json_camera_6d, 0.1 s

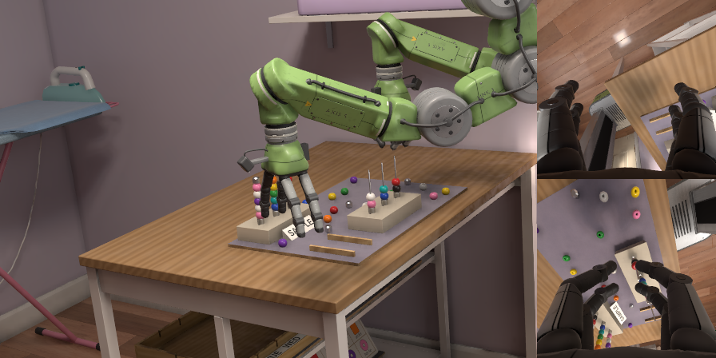R 292 -88 2093, 10 96 27, 56 17 -81, 25, tips 19 -21 147, 18 20 147, -18 20 147, -18 -20 146. L 41 73 1661, 11 96 27, -43 -20 88, 126, tips 18 74 147, 18 -74 147, -18 -74 147, -18 74 147. Base. Camera 676, -11 -96 -27
{"right": {"position": [0.292, -0.088, 2.093], "rotation": [0.826, -0.225, 0.516, 0.555, 0.169, -0.814], "gripper": 0.025, "thumb": [0.019, -0.021, 0.147], "index": [0.018, 0.020, 0.147], "middle": [-0.018, 0.020, 0.147], "ring": [-0.018, -0.020, 0.146]}, "left": {"position": [0.041, 0.073, 1.661], "rotation": [-0.895, 0.216, -0.389, -0.431, -0.199, 0.880], "gripper": 0.126, "thumb": [0.018, 0.074, 0.147], "index": [0.018, -0.074, 0.147], "middle": [-0.018, -0.074, 0.147], "ring": [-0.018, 0.074, 0.147]}, "base": [0.000, 0.000, 0.000]}

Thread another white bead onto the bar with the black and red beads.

{"right": {"position": [0.322, -0.082, 2.146], "rotation": [0.916, -0.202, 0.348, 0.387, 0.207, -0.898], "gripper": 0.025, "thumb": [0.019, -0.020, 0.147], "index": [0.018, 0.020, 0.147], "middle": [-0.018, 0.020, 0.147], "ring": [-0.018, -0.020, 0.147]}, "left": {"position": [0.041, 0.073, 1.661], "rotation": [-0.896, 0.214, -0.390, -0.431, -0.199, 0.880], "gripper": 0.126, "thumb": [0.018, 0.074, 0.147], "index": [0.018, -0.074, 0.147], "middle": [-0.018, -0.074, 0.147], "ring": [-0.018, 0.074, 0.147]}, "base": [0.000, 0.000, 0.000]}
